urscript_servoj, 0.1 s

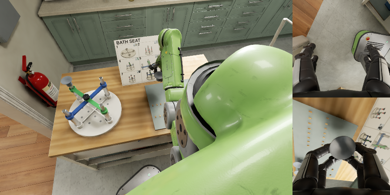R joints 37 -15 79 51 127 141 98, 434 -455 1025, 9 -3 -100, 99 -14 9, 23, tips 18 -18 146, 18 21 146, -18 5 141, -18 -5 141. L joints 70 -12 5 92 32 -102 59, 174 460 736, 0 0 -100, 14 -99 0, 126, tips 18 74 147, 18 -74 147, -18 -74 147, -18 74 147. Torso joints 801. Base. Head -40 57. Camera 85 -45 1634, 41 -35 -84, -64 -76 0
servoj([0.6439, -0.2697, 1.3770, 0.8916, 2.2178, 2.4551, 1.7032]) # right
rq_move(209) # right
set_thumb([0.018, -0.018, 0.146]) # right
set_index([0.018, 0.021, 0.146]) # right
set_middle([-0.018, 0.005, 0.141]) # right
set_ring([-0.018, -0.005, 0.141]) # right
servoj([1.2283, -0.2149, 0.0829, 1.6101, 0.5505, -1.7804, 1.0322]) # left
rq_move(0) # left
set_thumb([0.018, 0.074, 0.147]) # left
set_index([0.018, -0.074, 0.147]) # left
set_middle([-0.018, -0.074, 0.147]) # left
set_ring([-0.018, 0.074, 0.147]) # left
set_torso([0.801])
set_base([0.000, 0.000, 0.0000])
set_head([-0.6998, 1.0007])

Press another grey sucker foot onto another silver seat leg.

servoj([0.4953, -0.2783, 1.4488, 0.8512, 2.1674, 2.5141, 1.7816]) # right
rq_move(239) # right
set_thumb([0.018, 0.011, 0.131]) # right
set_index([0.018, -0.021, 0.124]) # right
set_middle([-0.018, -0.018, 0.127]) # right
set_ring([-0.018, 0.018, 0.127]) # right
servoj([1.2293, -0.2092, 0.0725, 1.6153, 0.5519, -1.7816, 1.0317]) # left
set_base([0.000, 0.000, 0.0002])
